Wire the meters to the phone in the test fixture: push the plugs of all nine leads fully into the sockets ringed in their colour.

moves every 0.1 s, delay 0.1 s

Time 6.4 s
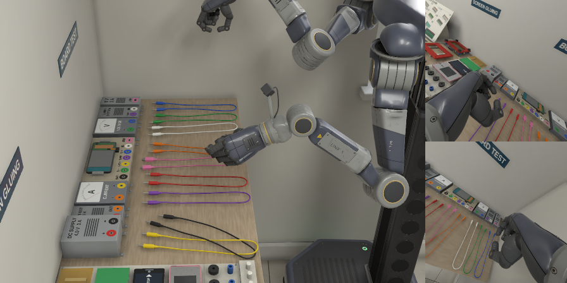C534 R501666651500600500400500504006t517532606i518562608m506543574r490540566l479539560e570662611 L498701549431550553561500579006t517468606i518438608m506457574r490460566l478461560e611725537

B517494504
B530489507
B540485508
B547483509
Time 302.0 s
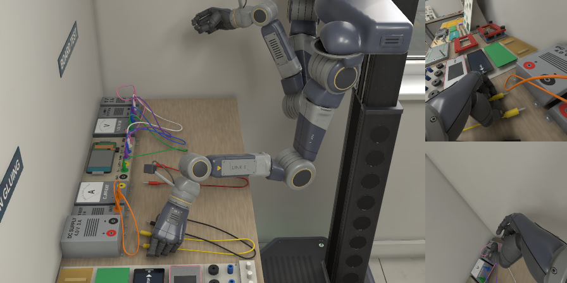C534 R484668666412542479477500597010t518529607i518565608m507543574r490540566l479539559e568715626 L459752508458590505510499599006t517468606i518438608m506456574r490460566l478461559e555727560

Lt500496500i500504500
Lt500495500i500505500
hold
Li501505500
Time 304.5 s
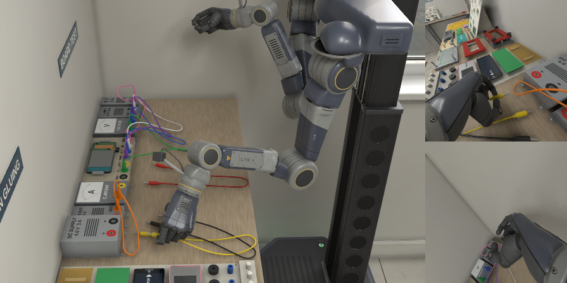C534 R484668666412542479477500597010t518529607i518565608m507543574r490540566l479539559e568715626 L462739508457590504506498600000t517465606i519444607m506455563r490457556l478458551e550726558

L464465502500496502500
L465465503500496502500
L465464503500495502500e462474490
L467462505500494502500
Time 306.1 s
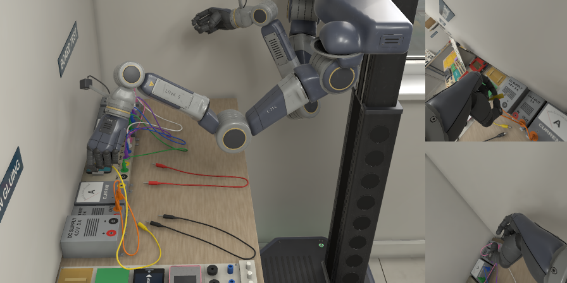C534 R484668666412542479477500597010t518529607i518565608m507543574r490540566l479539559e569715626 L431703527494600500538502592000t517465606i519444607m506455563r490457556l478458551e512694555

L505505521491521488500
L505505521489521489500
L505506522488521489500
L506506522488521490500
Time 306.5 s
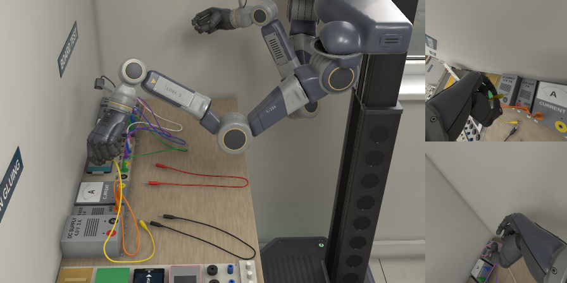C534 R484668666412542479477500597010t518529607i518565608m507543574r490540566l479539559e569715626 L434706536510598485566504575000t517465606i519444607m506455563r490457556l478458551e513696556

L506506522488521491500
L506506522487522493500
L507506522486522494500
L508506522485521495500
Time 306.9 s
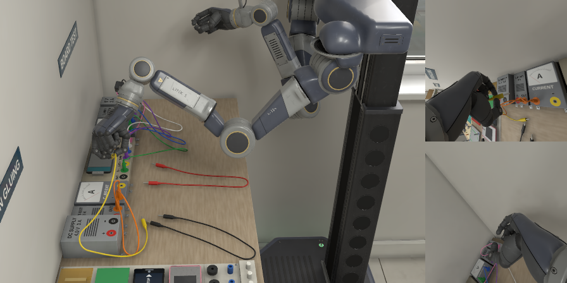C534 R484669666412542479477500597010t518529607i518565608m507543574r490540566l479539559e569715626 L436708544515591462587506548000t517465606i519444607m506455563r490457556l478458551e516701558

L508506522485521496500
L508506522485521498500
L508507521485521499500e518516493
L508508519485521500500
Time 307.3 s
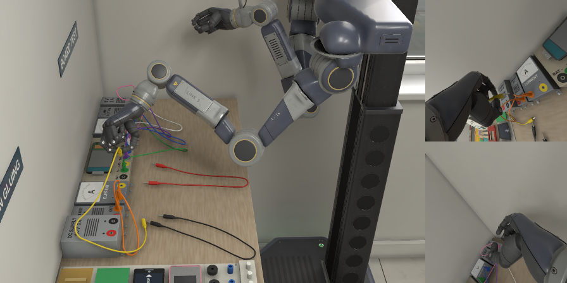C534 R484669666412542479477500597010t518529607i518565608m507543574r490540566l479539559e569715626 L438711553504579439598508516000t517465606i519444607m506455563r490457556l478458551e523709557

L507510517485521502500
L504513515485521504500
L501516511485521504500
L495522505485521505500
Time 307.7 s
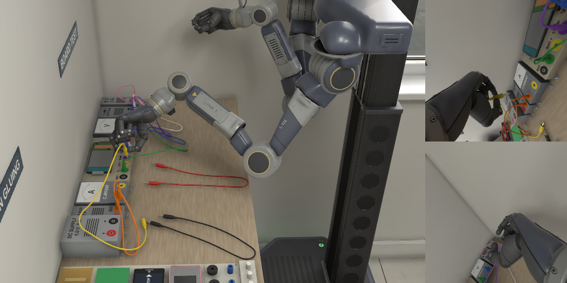C534 R484668666412542479477500597010t518529607i518565608m507543574r490540566l479539559e568715626 L440716560476560424597511478000t518465606i519444607m506455563r490457556l478458551e538719553

L491527499486520506500t501494497
L491526497489517506500
L492520497492513505500t501492496i501507496
L495512499495508503500t501495498i501505497
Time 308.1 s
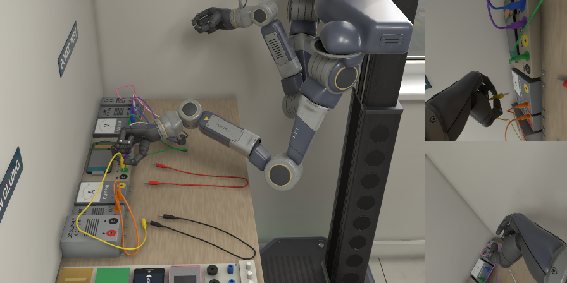C534 R484668666412542479477500597010t518529607i518565608m507543574r490540566l479539559e568715626 L436725560453544424587511453000t518465606i519444607m506455563r490457556l478458551e548723551

L498506500498505502500t500495498
L500502500499502501500
hold
hold
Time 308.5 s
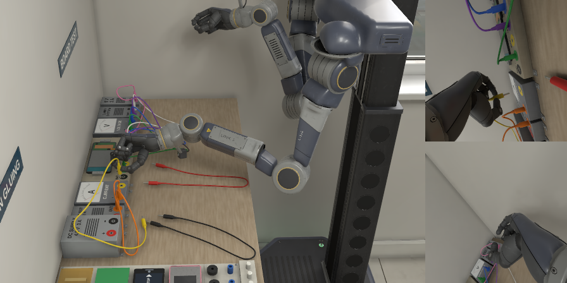C534 R484669666412542479477500597010t518529607i518565608m507543574r490540566l479539559e568715626 L434728560445539426583511445000t517465606i519444607m506455563r490457556l478458551e552725551

hold
hold
L501504501499500500500
L501508501498500500500
L501510501498500501500
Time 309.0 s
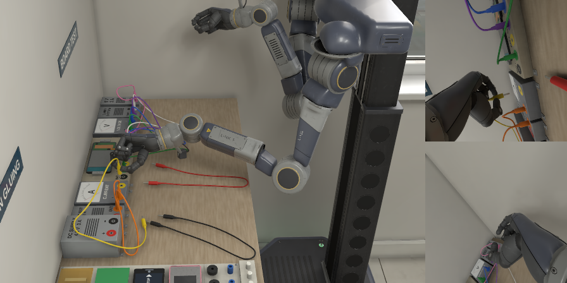C534 R484668666412542479477500597010t518529607i518565608m507543574r490540566l479539559e568715626 L434729560445538425583511445000t517465606i519444607m506455563r490457556l478458551e552725551

L501510501498500501500
L501508501498500500500
L501505501498500500500
L501504501
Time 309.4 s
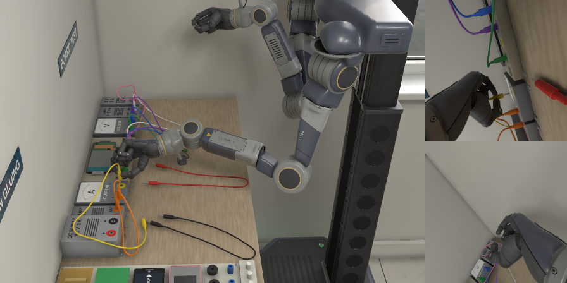C534 R484669666412542479477500597010t518529607i518565608m507543574r490540566l479539559e568715626 L434733560445536424583510445000t517465606i519444607m506455563r490457556l478458551e553725552

L501504501
L502502501
L503501502
L501500500
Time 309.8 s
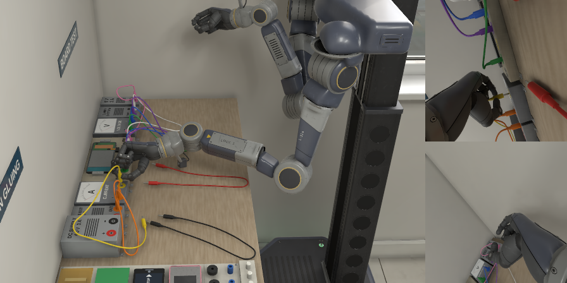C534 R484669666412542479477500597010t518529607i518565608m507543574r490540566l479539559e568715626 L434735560445535424583509445000t517465606i519444607m506455563r490457556l478458551e554726552

L499500498
L499500499
L502501501
L502501502
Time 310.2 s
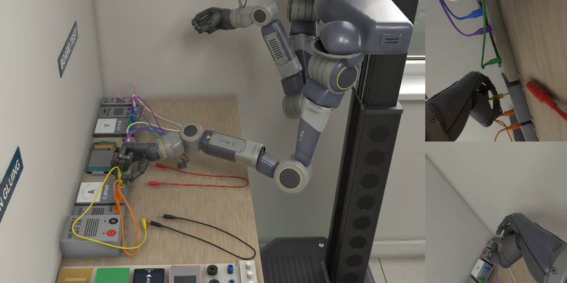C534 R484668666412542479477500597010t518529607i518565608m507543574r490540566l479539559e568715626 L433736560445535424583509445000t517465606i519444607m506455563r490457556l478458551e553726552

L501501500
L501501500
hold
Lt502494497i501506497
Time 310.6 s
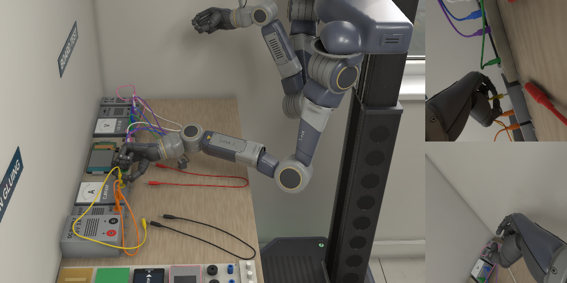C534 R484668666412542479477500597010t518529607i518565608m507543574r490540566l479539559e568715626 L434736560445535424583509445000t517465606i519444607m506455563r490457556l478458551e554726552

Lt502492496i501507496
Lt502491496i501509495
L501500500501500499500t502485492i502514491m500500501r500500501l500500501
L500501500503500499500t503480488i504518487
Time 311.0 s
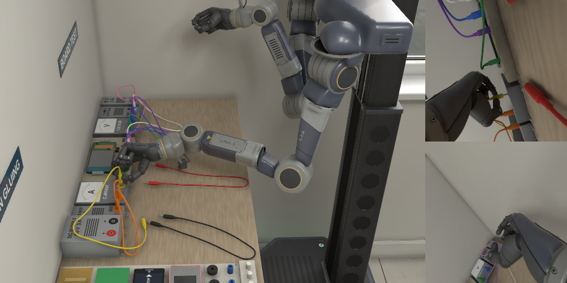C534 R484668666412542479477500597010t518529607i518565608m507543574r490540566l479539559e568715626 L434736560445535424583509445000t517464606i519444607m506455563r490457556l478458551e554726552

L500503500503500499500t504478486i505520485
L501506501i504521484m500500499
L501508501t505478486i505522484r500500499
L501510501l501500499
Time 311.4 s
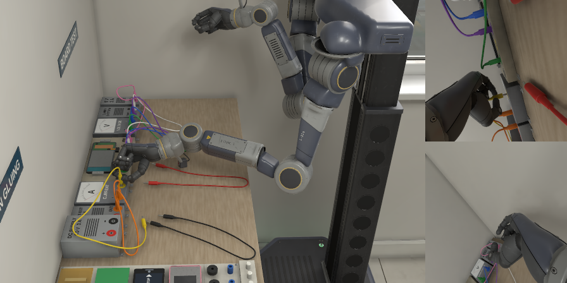C534 R484668666412542479477500597010t518529607i518565608m507543574r490540566l479539559e568715626 L434737560446538425583510445000t517464605i519444608m506455563r490457557l478458551e554726552

L501509501t504477485
L501511500
L501513500
L502515499
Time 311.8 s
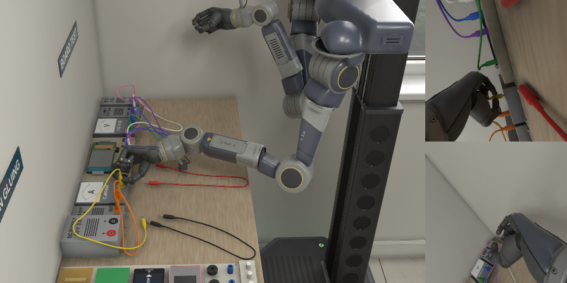C534 R485668666412542479477500597010t518529607i518565608m507543574r490540566l479539559e568715626 L434739560445538425583511445000t515463605i518444608m506455562r490457556l478458551e554726552

L502517499
L502516499
L502516499
hold
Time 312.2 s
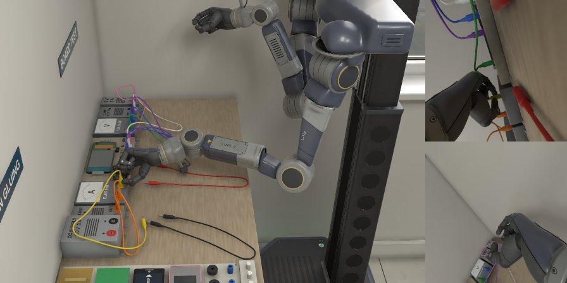C534 R485668667412542479477500597010t518529607i518565608m507543574r490540566l479539559e568715626 L434740560445537425583511445000t513462605i518443609m506455562r490457556l478458551e555726553

L501510500
L499502501
L499499501
hold
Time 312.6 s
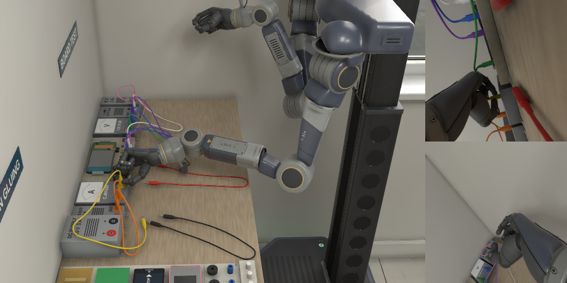C534 R484669666412542479477500597010t518529607i518565608m507543574r490540566l479539559e568715626 L434740560446539425583510445000t513463605i518444609m506455562r490457556l478458551e554726552

L500500501500500500500
hold
Lt506479486i505521484
Lt503489494i502511493
Lt500501500i500501500
Lt500502500i500499500
L500500500t500502500i500497500
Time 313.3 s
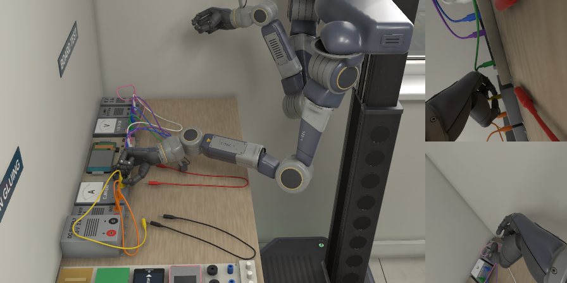C534 R484668666412542479477500597010t518529607i518565608m507543574r490540566l479539559e568714626 L434740560446539426583510445000t513464605i518444609m506455562r490457556l478458551e554726553

Lt500503500i499496500
Lt501507502i499491500m500501503r500501502l500501502
Lt503508502i499492499m500501506r500501504l500501503
Lt503504500i499494498m500500507r500503505l501502506
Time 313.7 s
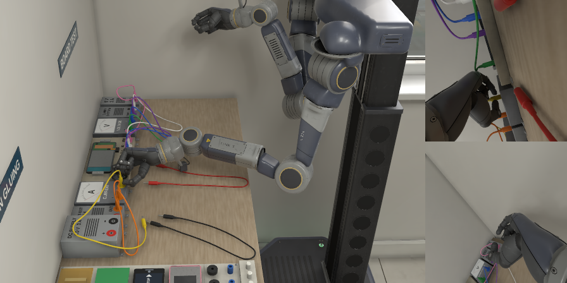C534 R484668666412542479477500597010t518529607i518565608m507543574r490540566l479539559e568714626 L434740560446539426583510445007t513468606i518438609m506456563r490458556l478459551e554726553

Lt503500500i500497499m500500506r500501506l500501504
Lt502498500i500501500m500500505
L504496504m500500504r500499503l500500502
L507492509r500500502e501500499
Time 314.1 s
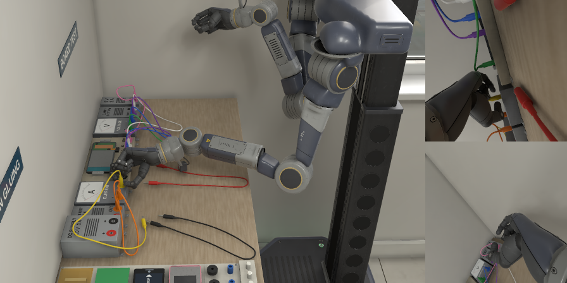C534 R484668666412542479477500597010t518529607i518565608m507543574r490540566l479539559e568714626 L434740560446539425583510445013t517472607i517432607m506456572r490459563l478460556e554726553

L509486512i500501500r500500502l500500502e500500499
L508480511i500501500
L506481509
L504486505r500501501l501500501
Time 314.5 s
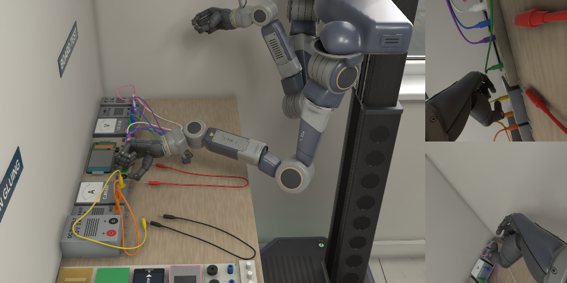C534 R484668666412542479477500597010t518529607i518565608m507543574r490540566l479539559e568715626 L437735564446539425583510445011t518471607i517434608m506456574r490459565l478460559e555726553

L502492502l501501501
hold
hold
L502498500t500499500
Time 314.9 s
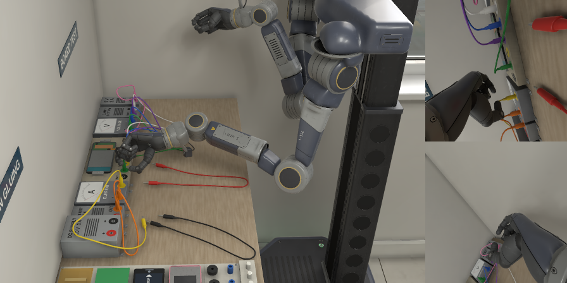C534 R484668666412542479477500597010t518529607i518565608m507543574r490540566l479539559e568714626 L438731565446539425583510445011t518471607i517435608m506456574r490460567l479461560e554726553

L506490496504498497500t500498499i500502499r500500499
L510481491508496494500t500492497i501508497m500500498r500500498l500499498
L513477484513493492500t500498499i500502499m499500500r500500499l500499500
L514478480518492490500t501492497i501507497m500500498r500499498l500500499
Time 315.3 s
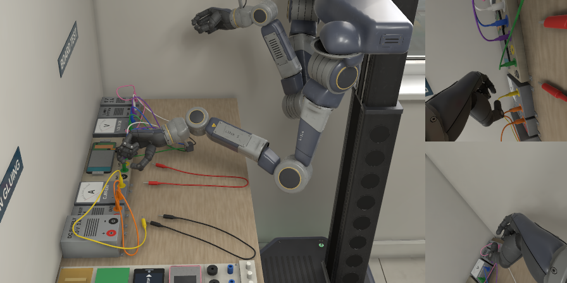C534 R484668666412542479477500597010t518529607i518565608m507543574r490540566l479539559e568714626 L440727563450546426585509448006t518468606i518438606m506456573r490460566l479461559e553726552

L511484479520491489500t500502501i500501501m500500501r500500501l500500501
L508490478521491489500t501496499i501506499m500500499r500500499l500500499
L506494478521491489500t499505502i499496502m500500502r500500501l500500501
L506496478521491490500
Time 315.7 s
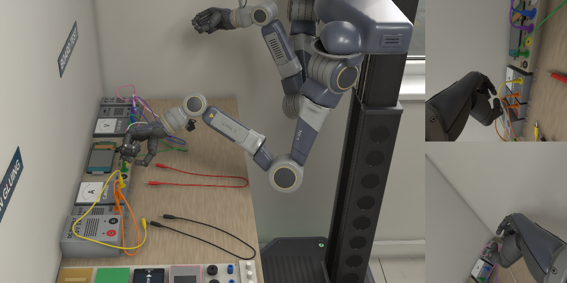C534 R484668666412542479477500597010t518529607i518565608m507543574r490540566l479539559e568715626 L445722553471575441593508464000t518464605i519443606m506456572r490460565l479461559e545721548

L506497478522490492500i499495502
L506498477522490493500
L506498477522491494500
L506498477523491494500
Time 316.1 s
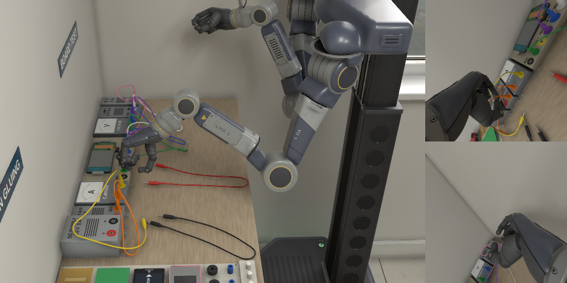C534 R484668666412542479477500597010t518529607i518565608m507543574r490540566l479539559e568715626 L448722544488593466598505480006t517468606i518438608m506456574r490460566l478461560e541718544

L507498476523490495500
L507498476523490496500
L507500476523491498500e500495489
L507501476523491499500
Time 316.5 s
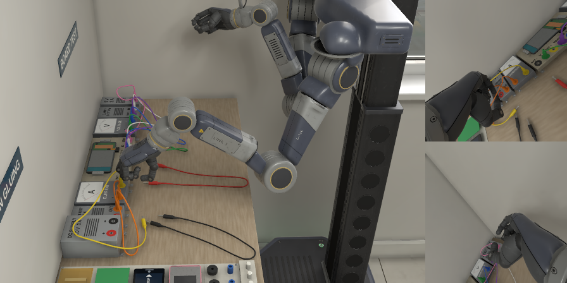C534 R484668666412542479477500597010t518529607i518565608m507543574r490540566l479539559e568715626 L451721535498600499600502495007t517468606i518438608m506456574r490460566l478461560e540716540

L508504476523491499500
L509509476523491500500
L509518474522491501500
L509525474521491501500
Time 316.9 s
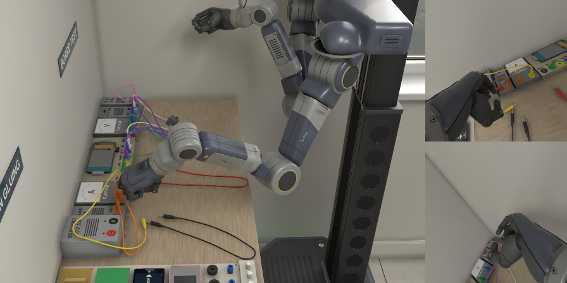C534 R484668666412542479477500597010t518529607i518565608m507543574r490540566l479539559e568715626 L454724525496594534600501510007t517469606i518438608m506456574r490460566l478461560e542716538

L508527479517493501500
L506524485512495501500
L504517491508496501500
L503510495504498501500
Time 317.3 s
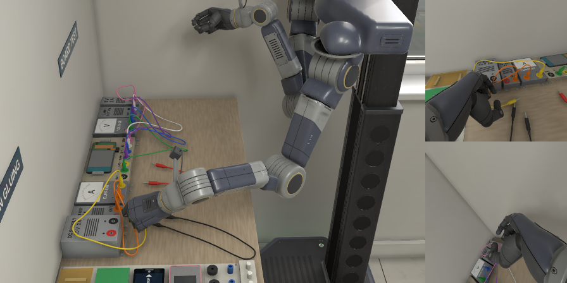C534 R484668666412542479477500597010t518529607i518565608m507543574r490540566l479539559e568715626 L456734517492584553598498518007t517469606i518438608m506456574r490460566l478461560e544717538

L502504498502499501500
hold
hold
L499505511496500499500
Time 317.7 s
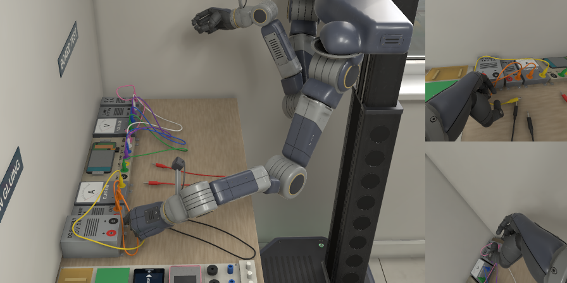C534 R484668666412542479477500597010t518529607i518565608m507543574r490540566l479539559e568715626 L457737516489581557598499520007t517469606i518438608m506456574r490460566l478461560e545717538

L496511523493500498500
L494516535491500498500
L493519540489499498500
L494521534491500498500
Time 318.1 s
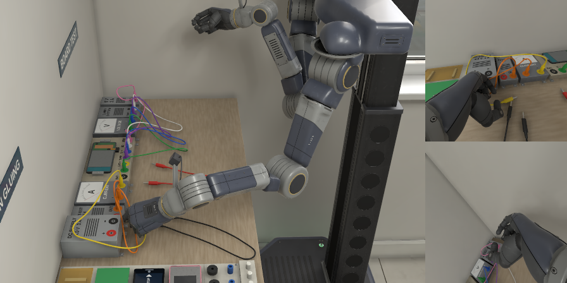C534 R484668666412542479477500597010t518529607i518565608m507543574r490540566l479539559e568715626 L455742524491586550598498521007t517469606i518438608m506456574r490460566l478461560e547721543

L496520522494500499500
L499516506
L502512496
L503506491
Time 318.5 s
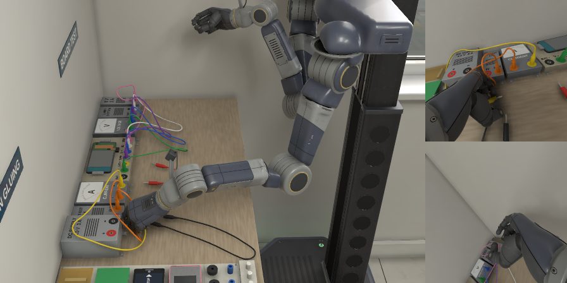C534 R484668666412542479477500597010t518529607i518565608m507543574r490540566l479539559e568715626 L453751533493591541598498521007t517469606i518438608m506456574r490460566l478461560e550724548

L503503493
hold
hold
hold
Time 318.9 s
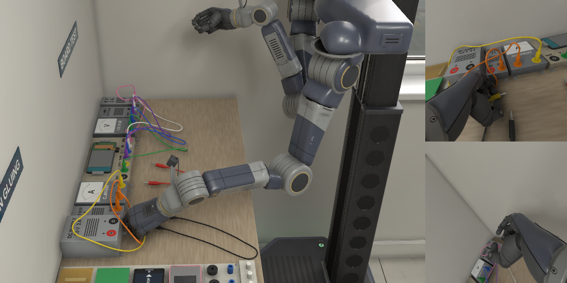C534 R484668666412542479477500597010t518529607i518565608m507543574r490540566l479539559e568715626 L454752531492591541598499521006t517469606i518438607m506456574r490460566l478461560e550724548

Lt500496500i500504500
Lt500495500
Li500504500
L502501500500500499500i501505500
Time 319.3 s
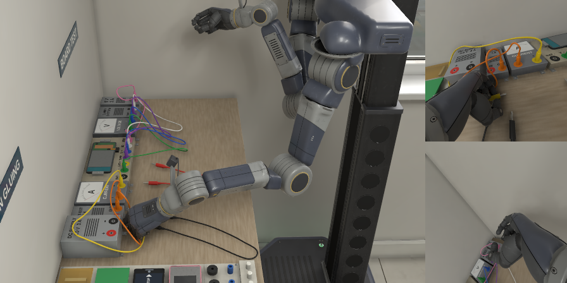C534 R484669666412542479477500597010t518529607i518565608m507543574r490540566l479539559e568715626 L453752531492591541598499521001t518465606i518440608m506456574r490460566l478461560e550724548

Lt500503500i500501500
Lt501497497i501505497m500500499r500500499l500500499
Lt501490494i502510494m500500497r500500497l501500497
Lt501486493i502513493
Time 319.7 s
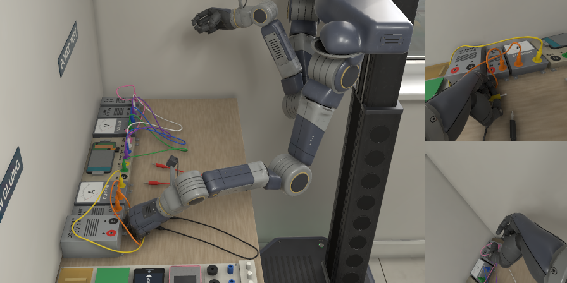C534 R484669666412542479477500597010t518529607i518565608m507543574r490540566l479539559e568715626 L454753530493591541598498521000t518464605i519443606m506456573r490460564l479461558e550723548

Lt501488494m500500497r500500497l501500497
L501496502m500500497r500500497
L501492501t502488494i496509495m500500497l500500498
L500489501t503489495i495507497m500500497r500500497l500500498
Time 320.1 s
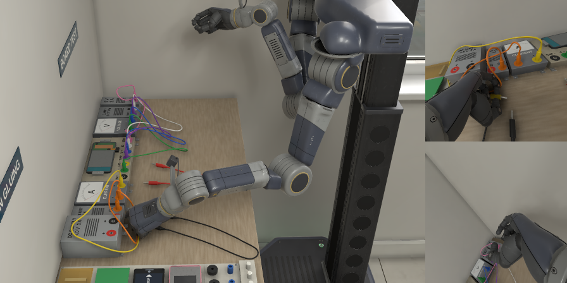C534 R484668666412542479477500597010t518529607i518565608m507543574r490540566l479539559e568715626 L454752530493591541598498521000t516463605i526445606m506456569r491460561l479461555e550723548

L500488501t502494497i495505498m500500497l500499498
L501490501t502495498m500500497r499499497l500499498
L501492501t502494497m500500497l500499498
Ll500499498
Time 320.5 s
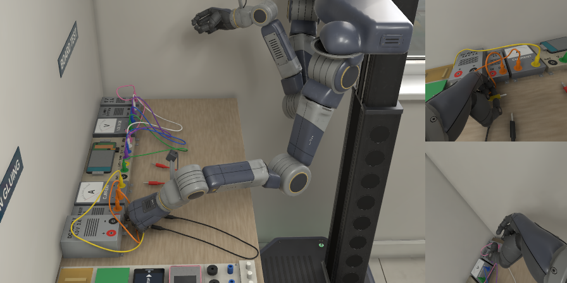C534 R484668666412542479477500597010t518529607i518565608m507543574r490540566l479539559e568715626 L454748530493591541598498521000t517464606i519444608m506456565r490459558l479459553e549723547

Lm500499498r500499499
hold
hold
L500487502497501500500r500498499
L499473502494501500500
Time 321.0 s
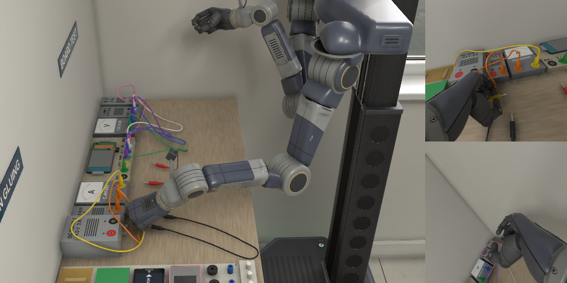C534 R484668666412542479477500597010t518529607i518565608m507543574r490540566l479539559e568715626 L454747530493591541598498521000t517464606i519444607m506455563r490458557l478459551e549723547

L498460503491501499500
L497452505490502499500t501492497i501507497
L493449508487503499500t502491496i502508496
L488452513485503498500t502490495i502509495e475482487
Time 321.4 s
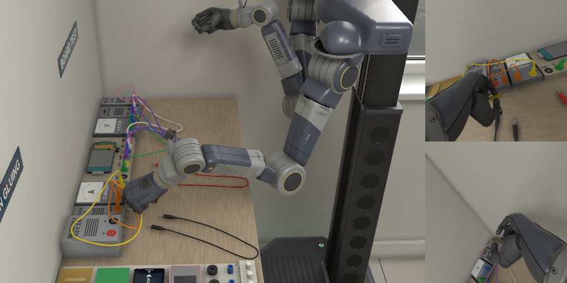C534 R484668666412542479477500597010t518529607i518565608m507543574r490540566l479539559e568715626 L452729531495596528598500519000t517464606i519444608m506455563r490457556l478459551e542718544

L480460522482503498500t502488494i502511494
L473469529479504499500t501490495i501510495
L468477535477505500500t501494497i501506497
L467482538477504500500t501493497i501507497
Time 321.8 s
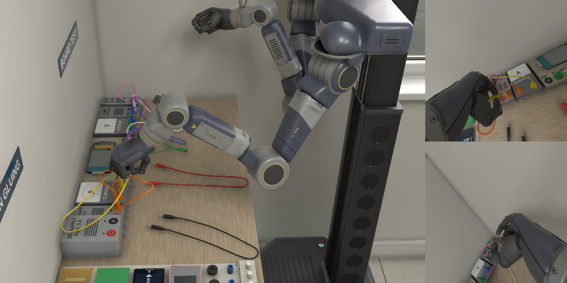C534 R484668666412542479477500597010t518529607i518565608m507543574r490540566l479539559e568715626 L442714540497600500599503513000t517464606i519444608m506455563r490457556l478459551e529709543

L471486542476504501500
L477491545475505502500t502491496i502508496
L487498548474505502500t502490495i502510494
L495504551474505502500t501491496i501508495
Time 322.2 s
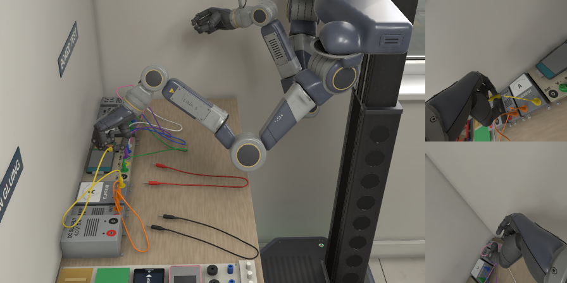C534 R484669666412542479477500597010t518529607i518565608m507543574r490540566l479539559e568715626 L430709557495593464600507504000t517464606i519444608m506455563r490457556l478459551e519703551

L502509552474505503500t501493496i501507496
L506513552474505504500t501493497i501506497e495500523
L508519548475505505500e497501522
L507525540477505505500i501507496
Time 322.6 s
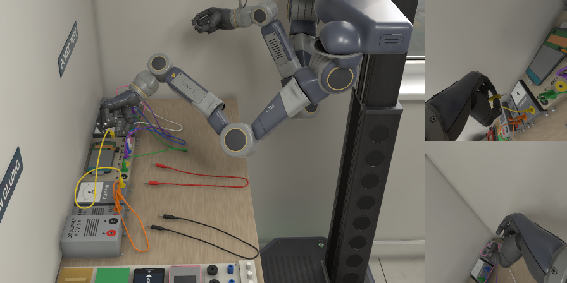C534 R484669666412542479477500597010t518529607i518565608m507543574r490540566l479539559e568715626 L430712576488575435599511495000t517464606i519444608m506455563r490457556l478459551e517702559

L507534525482504504500i501506497
L507538511487503503500
L506534502491502502500
L504526500494501501500
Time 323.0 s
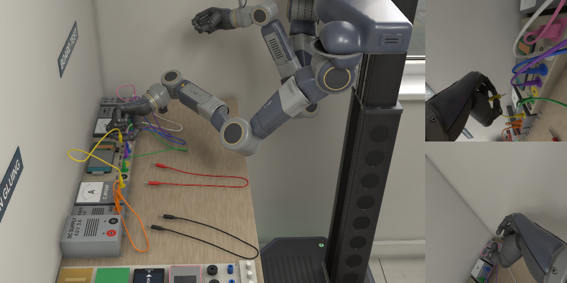C534 R484669667412542479477500597010t518529607i518565608m507543574r490540566l479539559e568714626 L433725587480552417598515485000t517464606i518444608m506455563r490457556l478459551e519706565

L502516500
L502507501499500500500
L501502500
L501500500
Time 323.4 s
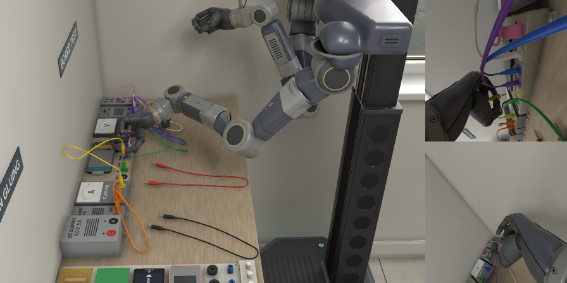C534 R484669666412542479477500597010t518529607i518565608m507543574r490540566l479539559e568715626 L434733587478547414598515484000t517464606i518444608m506455563r490457556l478459551e521708567

hold
hold
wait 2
L501498499
hold
